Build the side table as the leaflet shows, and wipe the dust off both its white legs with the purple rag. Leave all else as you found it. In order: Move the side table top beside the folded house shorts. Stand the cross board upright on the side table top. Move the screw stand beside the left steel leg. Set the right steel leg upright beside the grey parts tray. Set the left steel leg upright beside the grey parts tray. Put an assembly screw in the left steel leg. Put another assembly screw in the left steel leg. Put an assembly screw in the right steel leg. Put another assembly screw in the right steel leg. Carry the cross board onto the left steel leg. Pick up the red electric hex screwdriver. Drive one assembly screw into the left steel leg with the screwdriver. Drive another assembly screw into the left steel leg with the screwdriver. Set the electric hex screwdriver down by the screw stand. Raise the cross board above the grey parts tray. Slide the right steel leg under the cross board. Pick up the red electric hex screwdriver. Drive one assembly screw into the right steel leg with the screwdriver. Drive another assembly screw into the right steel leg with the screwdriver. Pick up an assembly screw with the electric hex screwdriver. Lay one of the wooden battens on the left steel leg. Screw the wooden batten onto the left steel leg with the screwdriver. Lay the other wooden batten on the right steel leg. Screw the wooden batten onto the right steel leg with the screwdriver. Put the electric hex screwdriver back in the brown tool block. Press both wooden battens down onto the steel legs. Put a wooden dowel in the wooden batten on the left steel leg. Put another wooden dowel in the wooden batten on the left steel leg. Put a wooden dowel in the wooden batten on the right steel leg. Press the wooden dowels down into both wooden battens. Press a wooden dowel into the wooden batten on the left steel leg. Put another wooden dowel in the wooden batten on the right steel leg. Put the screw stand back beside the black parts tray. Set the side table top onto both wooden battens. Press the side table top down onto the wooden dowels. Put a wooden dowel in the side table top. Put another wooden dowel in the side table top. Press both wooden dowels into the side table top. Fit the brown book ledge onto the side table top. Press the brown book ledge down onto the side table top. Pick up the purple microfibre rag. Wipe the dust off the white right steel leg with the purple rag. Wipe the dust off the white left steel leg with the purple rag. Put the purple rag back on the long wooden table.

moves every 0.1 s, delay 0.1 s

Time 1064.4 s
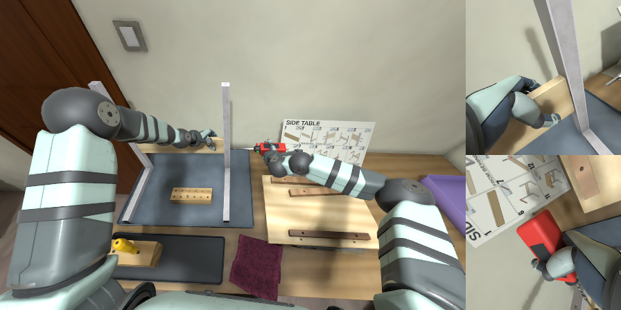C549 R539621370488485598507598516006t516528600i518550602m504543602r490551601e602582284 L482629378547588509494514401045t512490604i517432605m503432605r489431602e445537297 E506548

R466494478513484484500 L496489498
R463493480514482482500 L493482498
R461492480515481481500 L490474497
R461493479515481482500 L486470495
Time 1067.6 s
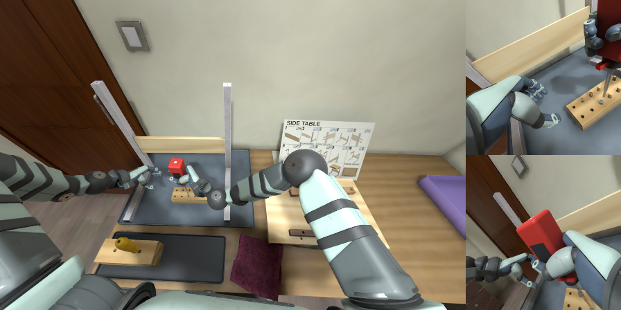C549 R446620329401509496496497600006t517528600i517550602m504543601r490550600e547572297 L424641336547588500494503400045t512490604i517432605m503432605r489431602e406538276 E506548

R501508497e495523500
R502505497
L503499497
R501499496
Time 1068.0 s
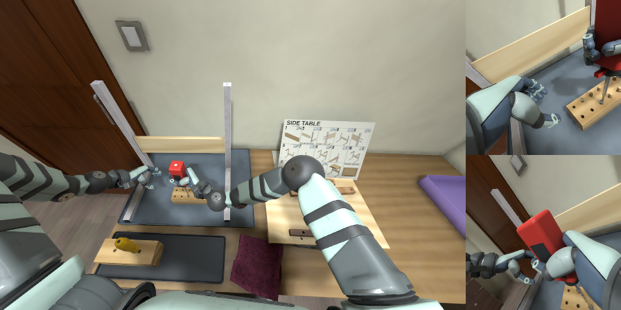C549 R446623329401509496496497600006t517528600i517550602m504543601r490550601e548577298 L424641336547588500494503400045t512490604i517432605m503432605r489431602e406537276 E506548

hold
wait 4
R501500496
R501501497
R500503497
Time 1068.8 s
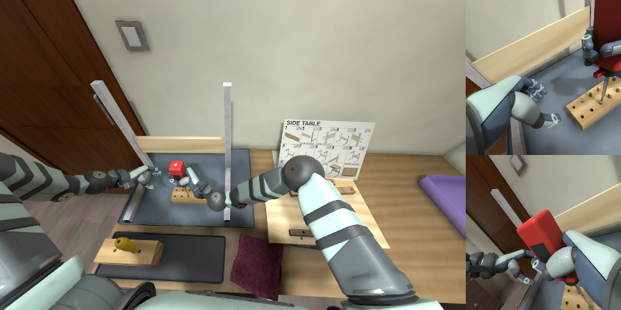C549 R446623330401509496496497600006t517528600i517550602m504543601r490550601e548577298 L425641336547588500494503400045t512490604i517432605m503432605r489431602e406537276 E506548

R501503496
R501503496
R502504496
R502506496
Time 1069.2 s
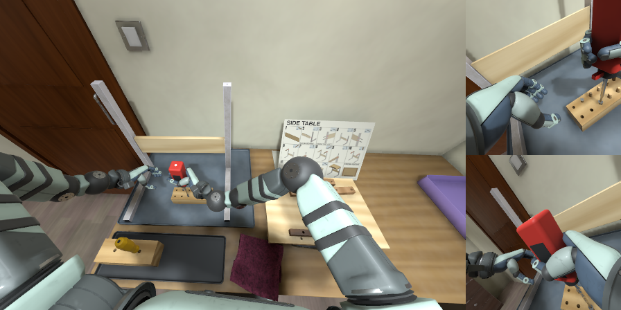C548 R445624330400509496496497600006t517528600i517550602m504543601r490550601e547578298 L424641336547589500494503400045t512490604i517432605m503432605r489431602e406537276 E506548

R502507496
R501508496
R501505497
R502503496
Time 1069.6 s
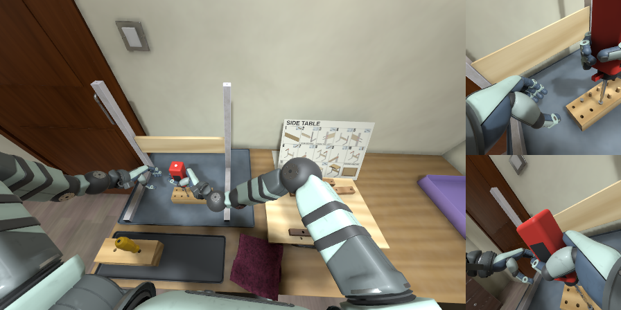C548 R445624330401509496496497600006t518528600i517550602m504543601r490550601e547579298 L424641336547589500494503400045t512490604i517432605m503432605r489431602e406538276 E506548

R502500496
R502496497
R502492497
R502487496
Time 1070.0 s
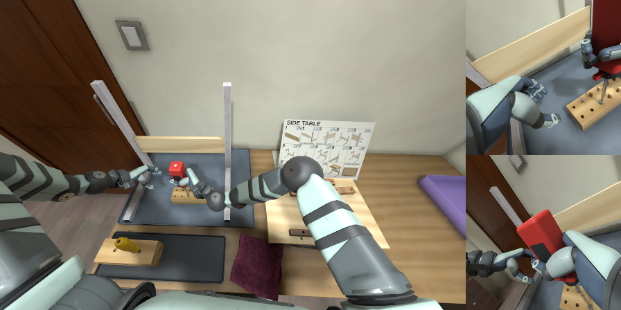C549 R445623330401510496496497600006t517528600i517550602m504543601r490550601e548577298 L425641336547588500494503400045t512490604i517432605m503432605r489431602e406537276 E506548

R502485496 L503499497501500500500
R501483496
R501480496t503534481
R501476496
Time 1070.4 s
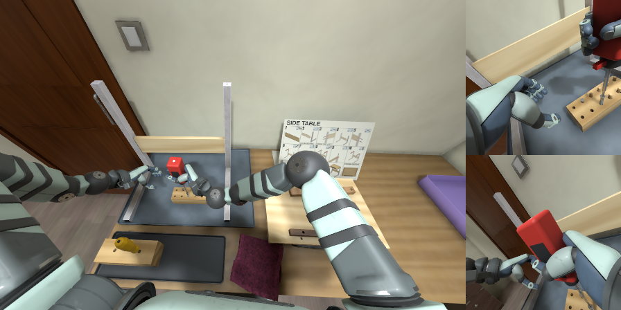C549 R445616330401509496496497600006t516528600i517550602m504543601r490550601e550571298 L425641336547588501495504400045t512490604i517432605m503432605r489431602e406537276 E506548

R502477497
R502479497
R502485496
R502491497
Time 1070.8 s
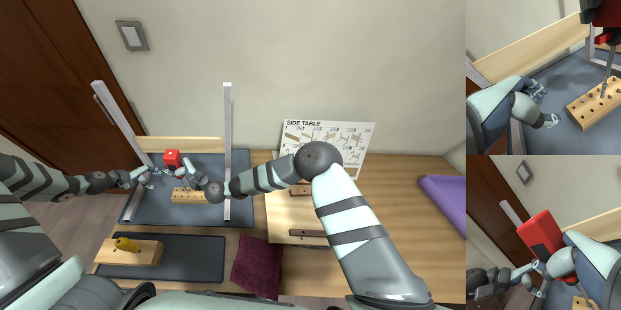C548 R445607330401509496496497600006t516528600i517550602m504543601r490550601e552564297 L425641336547588501495504400045t512490604i517432605m503432605r489431602e406537276 E506548

hold
hold
hold
hold
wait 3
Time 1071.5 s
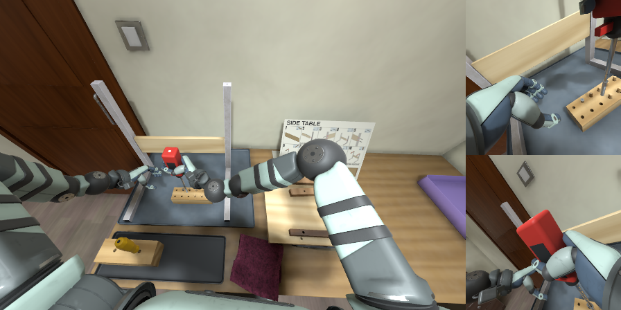C549 R445606330401509496496497600006t516528600i517550602m504543601r490550601e552564297 L425641336547588501495504400045t512490604i517432605m503432605r489431602e406538276 E506548

Li500498501
Lt500505501i501493501m500496501r500505499
Lt500512501i501488501m501489501r501520490
Lt500517500i502483499m502483501r502534471
Lt500515498m502483499r502528459
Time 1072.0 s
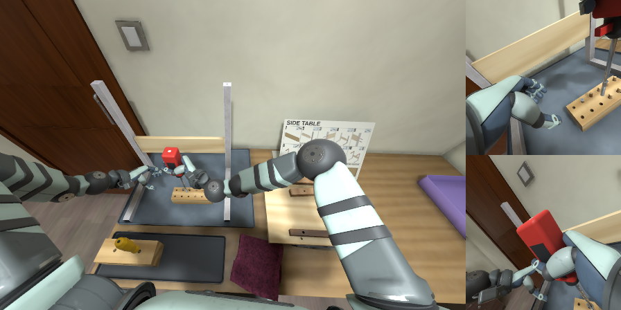C549 R445606330401509496496497600006t516528600i517550602m504543601r490550601e552564297 L425641336547588501495504400056t512495605i518425606m503428606r489439600e406538276 E506548

Li501492498
Lr501501483
Lm500498500r500500493
Lr500499496
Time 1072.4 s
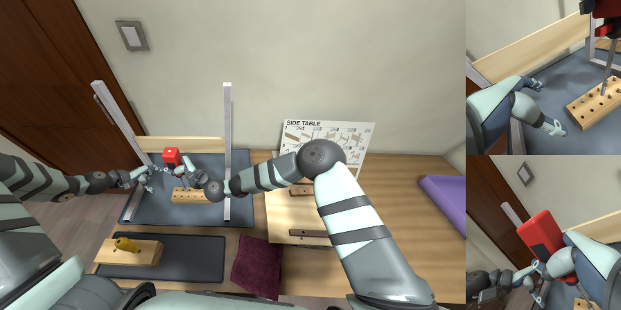C549 R445606330401509496496497600006t516528600i517550602m504543601r490550601e552564297 L425641336547588501495504400081t512510603i520412604m505411605r492466558e406538276 E506548

Lr500500498
hold
Ri500478490r500497499
R504499497 L503499497500501500500t500492501i500507501m500503500
R507497497501502499500 L504499497501503500500t500489501i500510501m500507500
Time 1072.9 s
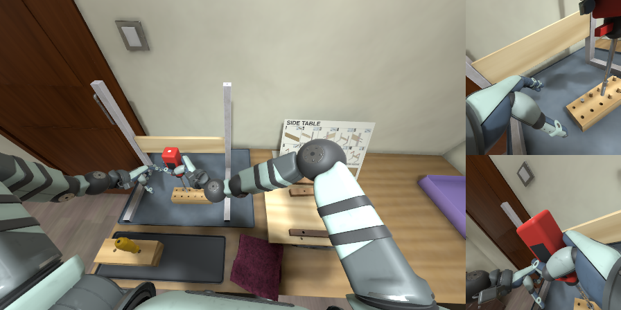C549 R446606330401509496496497600006t516528600i517550602m504543601r490550601e553563297 L425641336547588501494504400081t512508603i520413605m505411605r492466555e406537276 E506548

R516493499501505499500 L507498497504507501500t500487501i500512501m500510500
R530487501501509500500 L512497495507513502500t500488500i500510500m500511500
R541482502501512500500 L516496494509518503500t500494500i500510500m500511500
R546479503501514500500 L519495493511521503500t500494500i500504500m500511500
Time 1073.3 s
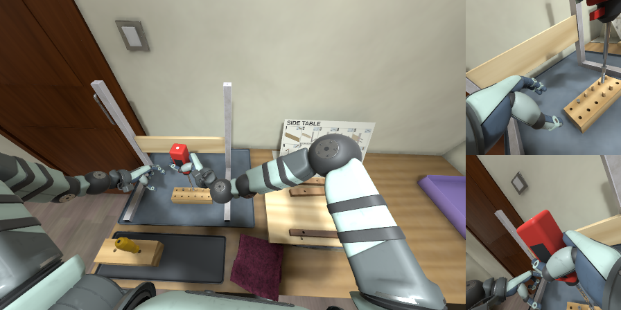C549 R455602331401510507507497600006t515528600i517550602m504543601r490550601e558560297 L428640335545589500480510402058t512495604i519426605m505422605r492466555e406538276 E506548

R548478503501514500500 L519495493511522503500t500496500i500504500m500505500
R549478503501515500500 L519496493511522503500t500498500i501500500
R549480505501515500500 L519496493511523502500t501491500i500505500m500503500r500500499
R549482508501515499500 L519495493511523502500t500499500i500501500m500501500r500500501
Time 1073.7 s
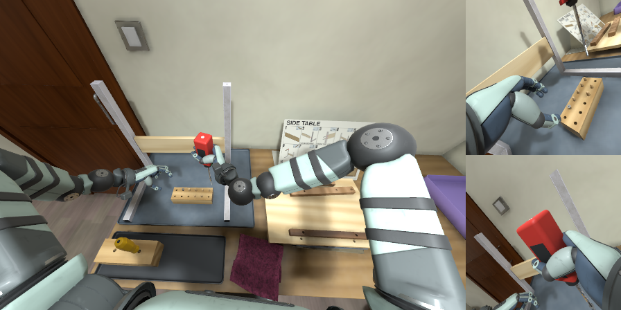C548 R477591336406510532532497595006t515528600i517550602m504543601r490550601e575549292 L435638334541591501446525420046t513489604i520431605m505430605r492466555e407541279 E506548

R550486511501516499500t505535480m501496499 L519495493511522503500t500496500i500503500m500503500r500500501
R552490513501516500500 L520495493511522503500t500503500i500499500m500501500
R552493515501516500500 L520496492511522502500
R550494517501516500500 L520496492511522502500i500499500
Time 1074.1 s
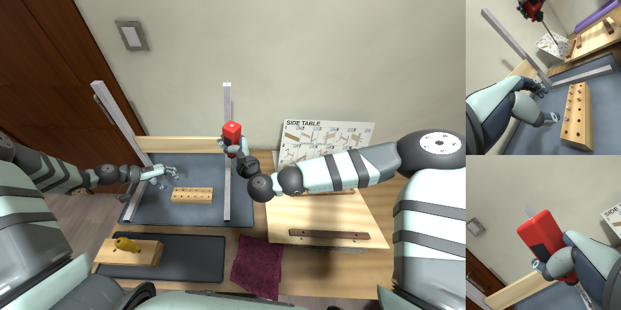C548 R496585342415510551551497586006t516528600i517550602m504543602r490551601e588550288 L442636332538592503424533444043t513488604i520432605m505432605r492466556e409541282 E506548

R549494518500515500500 L519496493511522502500t500501500r500500499
R550494518500515499500 L519496493511523503500
R551494517500516499500 L520496492511523503500
R550493517501516500500 L521495492511522502500
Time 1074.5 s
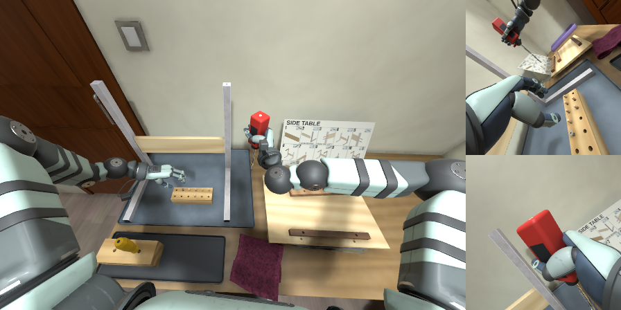C549 R520582352431510572572496569006t516528600i517550602m505543602r490551601e607566281 L450635330536593506408536483045t513489604i520432605m505432605r492466555e416541288 E506548

R548493517501516500500 L520496492511522502500
R543491515501515500500 L519495492511522502500
R535494511500512500500 L519496492511522503500
R522495506500507500500 L520496492511522503500
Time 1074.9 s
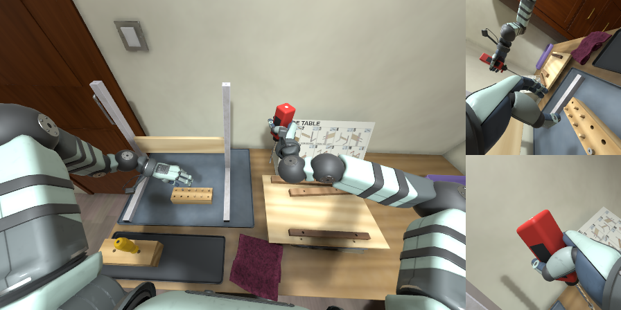C549 R538579360448509585585496552006t516528600i517550602m505543602r490551601e612576277 L457633328535593510407532519045t513489604i520432605m505432605r492466555e424539292 E506548

R511496501500503500500 L520496492511523502500
R504497499 L519496492511523502500
L519496492511522502500
L519495492511522502500
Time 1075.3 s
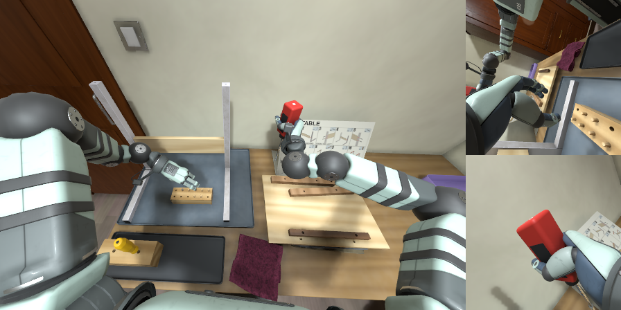C549 R541578361451509586587495550006t516528600i517550602m505543602r490551601e612577276 L464631326535593514419523554045t513489604i520432605m505432605r492466555e434537294 E506548

R501499497 L519495491511522503500
L519496492511522503500
L519497492510522502500
L518497493510520502500
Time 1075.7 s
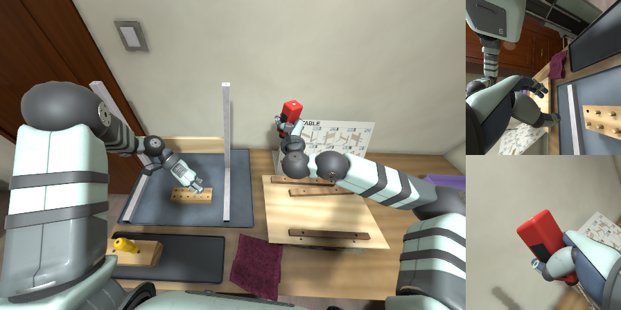C549 R541578361451509586587495550006t516528600i517550602m505543602r490551601e612577276 L471629324537591517441508580045t513489604i520432605m505432605r492466555e447534295 E506548

L514497494508516502500
R501499497m499495497r500497500 L510498494505510501500
R500499497499500500500 L506499495502505500500
R500499497
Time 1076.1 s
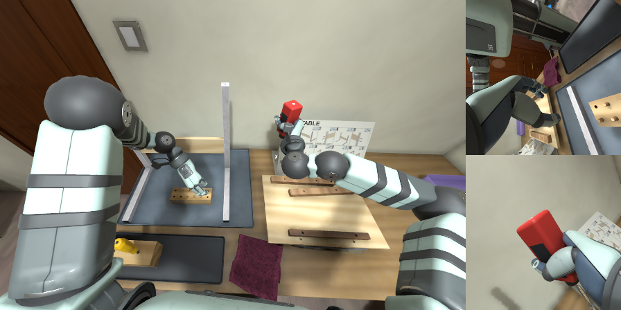C549 R540578360451509586587495550006t516528600i517550602m503543601r489551601e611578276 L474628323538591519455500589045t513489604i520432605m505432605r492466555e454532294 E506548

Rt505535480r501495499 L501500496500501500500
hold
hold
L504500496
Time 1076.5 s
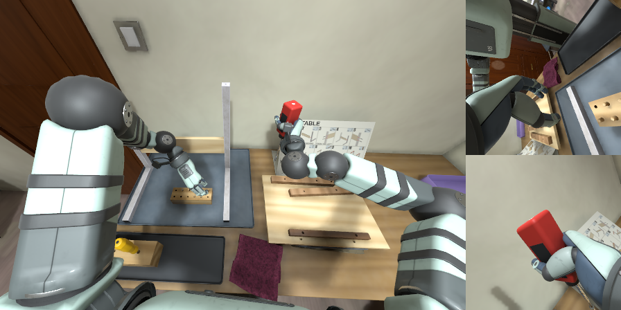C549 R541578361451509586587495550006t516528600i517550602m503543601r490551602e611578277 L474628323538591519455500590045t513489604i520432605m505432605r492466555e455532294 E506548

hold
B501499497
R501499497 B504495488
L503500496 B507488474
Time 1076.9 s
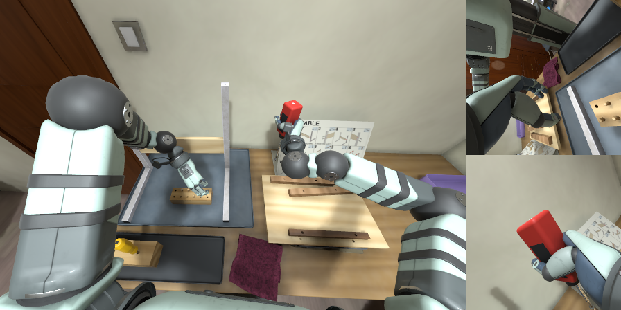C548 R541578361451509586587495550006t516528600i517550602m503543601r490551602e613578277 L475628324538591519455500589045t513489604i520432605m505432605r492466555e457532294 E506548

B511481459
B514475448
B517470438
B518467432
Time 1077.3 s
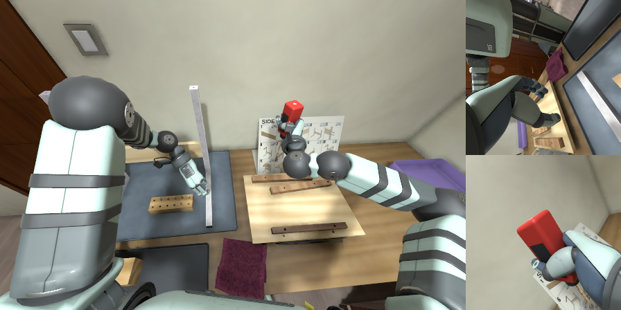C549 R542578361451510587587496550006t516528600i517550602m503543601r490551602e613578276 L475628324537591519455500590045t513489604i520432605m505432605r492466555e457532294 E506548

R501499497 B518466428
B517466428
R497498497 B516467430
B515470436
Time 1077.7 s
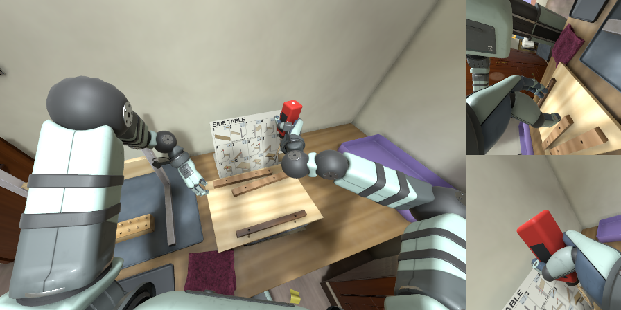C548 R540578362451509587587496550006t516528600i517550602m503543601r490551602e608578280 L473628325537591519456500590045t513489604i520432605m505432605r492466555e452533297 E506548

L498502500 B513475444
B510480455
L496502500 B506487469
L497501499 B502494484
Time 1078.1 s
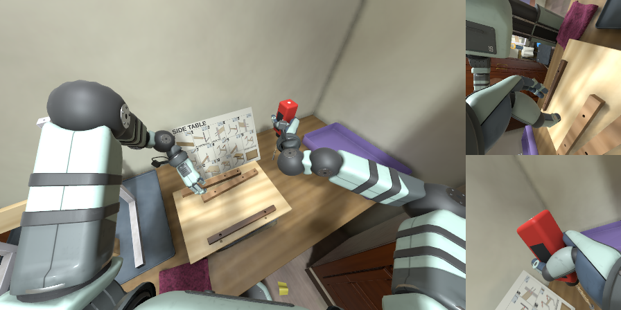C548 R537579364450509586586496550006t516528600i517550602m503543601r490551602e603578283 L471628327537591518456500590045t513489604i520432605m505432605r492466555e446534298 E506548

hold
hold
Rm501496498r500494498 L501500498
hold
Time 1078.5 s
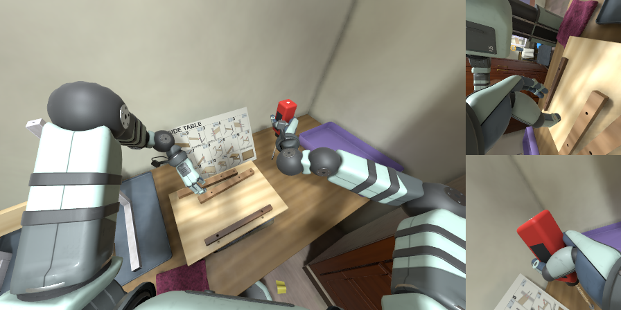C548 R537578364450510586586495550006t516528600i517550602m503543601r490551602e606578283 L471629327538591519456500590045t513489604i520432605m505432605r492466555e450535300 E506548

hold
hold
L501499497
hold
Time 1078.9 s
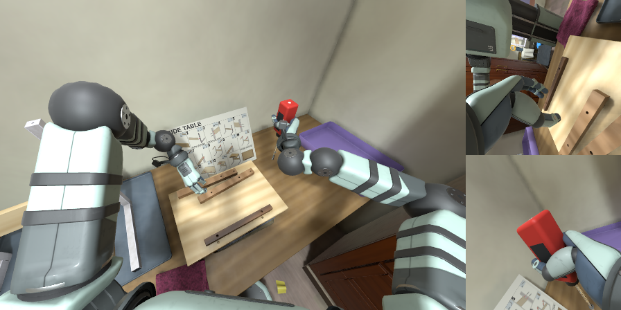C548 R538578364451509586587496550006t516528600i517550602m504543601r489550601e606578282 L471629327538591519456500590045t513489604i520432605m505432605r492466555e449535299 E506548

hold
R501498498 L501500498i500501500
L501502500
L500505503
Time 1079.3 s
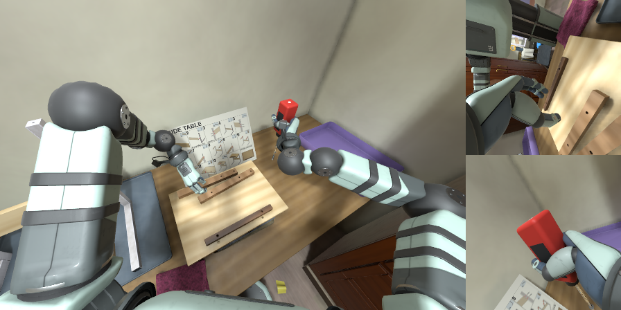C548 R538578364451509586587496550006t516528600i517550602m504543601r489550601e606578283 L471629328538591519456500590044t513489604i520432605m505432605r492466555e449535300 E506548

L497511510
L495518517
L495522521
L495524522
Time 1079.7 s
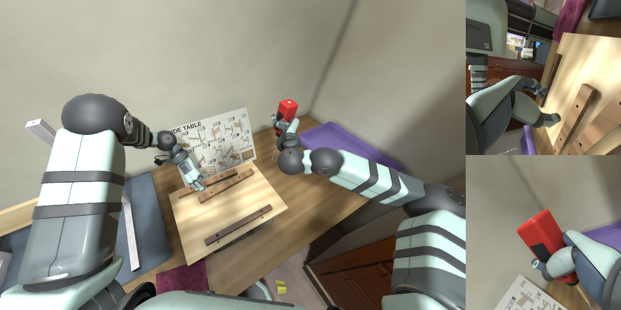C548 R538578364451509586587496550006t516528600i517550602m504543601r489550601e606578283 L470635334538591518456500590044t513489604i520433605m505432605r492466555e446541303 E506548

L495525520
L495526516
R501499497 L496527511
L497526507
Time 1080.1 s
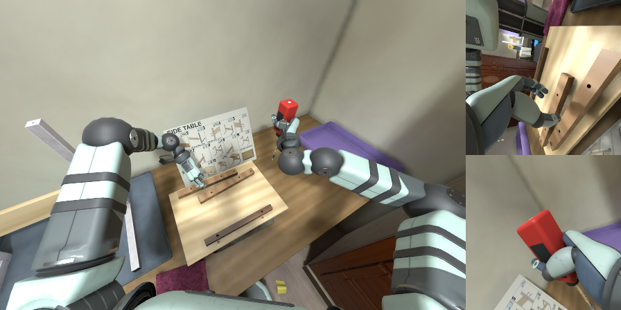C548 R538578364451510586587496550006t516528600i517550602m504543601r489550601e606578282 L467646343538591518456501590044t513489604i520433605m505432605r492466555e439556309 E506548

L498518503
L500510500
hold
hold
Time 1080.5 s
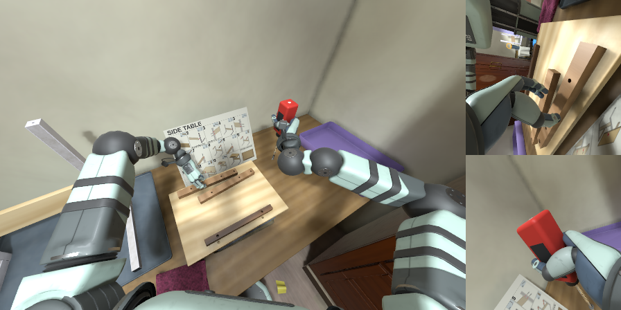C548 R538578364451509586587496550006t516528600i517550602m504543601r489550601e607578282 L466653346538591518455501589044t513489604i520433605m505432605r492466555e436566310 E506548

Ri500478491m500497499
hold
hold
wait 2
L502501495
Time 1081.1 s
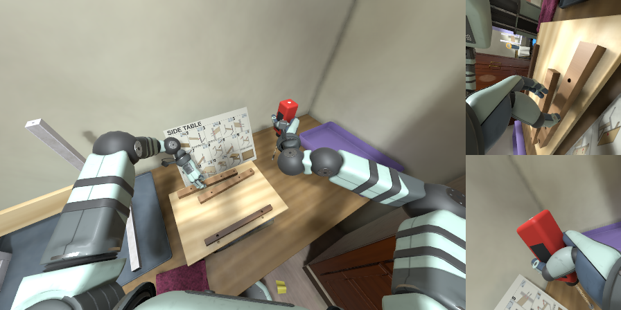C548 R538578364451509586587496550006t516528600i517551603m504543601r489550601e606578283 L466653346538591519455500589044t513489604i520433605m505432605r492466555e436566310 E506548

L502502495
L502505495
L503508496
L503510496
